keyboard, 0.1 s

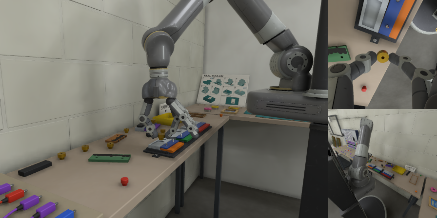R -7 195 698, 5 100 -1, 99 -5 -16, 21, tips 0 -22 176, 30 111 168, 0 22 178, -30 111 168. Base. Camera 1085, 0 17 99, 100 -1 0

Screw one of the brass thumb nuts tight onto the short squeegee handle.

> d6 f3 w13 q1 x15
